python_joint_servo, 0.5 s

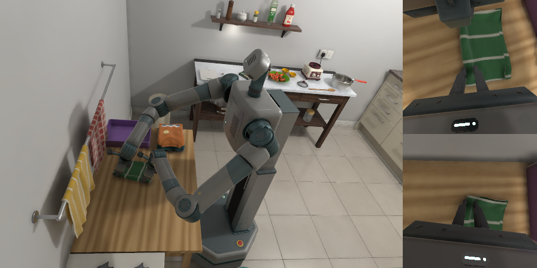R joints 66 11 -87 71 47 -86 -95, 716 -78 18, 27 -25 -93, -38 -92 14, 21. L joints 55 22 -81 103 44 -75 59, 574 -19 18, 26 -25 -93, -38 -92 14, 24. Torso joints 786. Base. Camera 640 980 1238, -26 -72 -65, -96 23 13
right.servo_j([1.148, 0.193, -1.523, 1.244, 0.822, -1.508, -1.663])
right.gripper.move(0.021)
left.servo_j([0.951, 0.381, -1.420, 1.800, 0.773, -1.303, 1.025])
left.gripper.move(0.024)
torso.move(0.786)
base.move(0.000, 0.000, 0.000)

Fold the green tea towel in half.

right.servo_j([1.146, 0.189, -1.525, 1.231, 0.821, -1.504, -1.669])
right.gripper.move(0.014)
left.servo_j([0.948, 0.380, -1.419, 1.795, 0.772, -1.297, 1.023])
left.gripper.move(0.017)
